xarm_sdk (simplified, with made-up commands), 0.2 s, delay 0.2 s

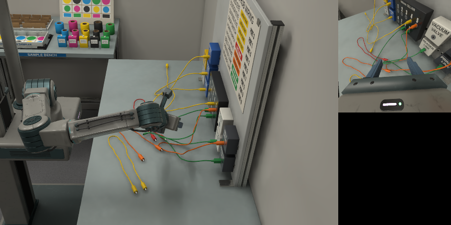R 569 -214 164, 33 70 -64, 90 -43 -1, 70. Base. Camera 494 -1257 968, 5 81 -59, 100 -3 4
arm.set_servo_cartesian([569.2, -213.9, 164.4, -179.4, -50.5, 63.9])
arm.set_gripper_position(540)
base.move(0.0, 0.0, 0.0)

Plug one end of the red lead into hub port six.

arm.set_servo_cartesian([561.6, -188.1, 149.5, -179.4, -39.1, 36.4])
arm.set_gripper_position(454)
base.move(-0.1, 0.0, 0.0)
